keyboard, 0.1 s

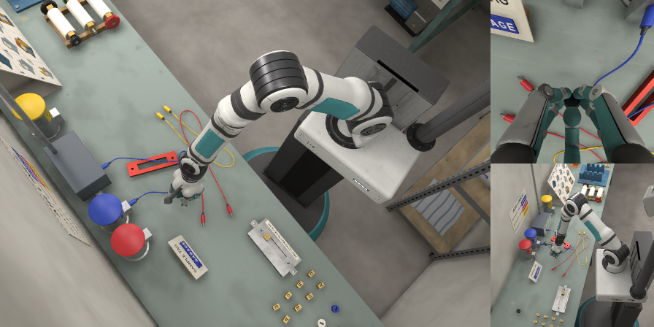R -8 1261 328, -13 98 -16, 2 16 99, 22, tips 0 -16 147, 15 -5 146, 12 15 151, 12 -17 93, -18 -8 151. Base. Camera 1323, 15 93 33, 99 -16 0

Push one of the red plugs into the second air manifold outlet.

> k1 j1 x15
